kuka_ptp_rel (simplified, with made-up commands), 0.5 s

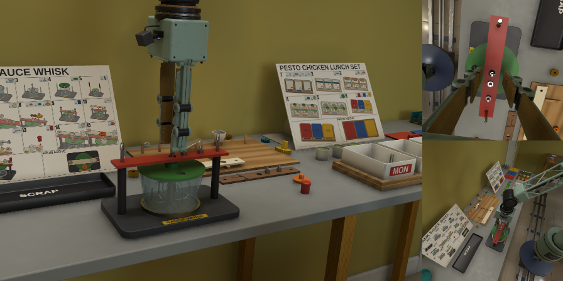R joints 70 19 113 0 48 -70, 251 -597 1035, 0 -1 -100, 0 -100 1, 47. Torso joints 22. Base. Camera 651 259 1303, -48 -83 -28, -87 48 6

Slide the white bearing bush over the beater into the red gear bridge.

PTP_REL {A1 5.85, A2 5.66, A3 -10.58, A4 2.60, A5 3.50, A6 13.21}
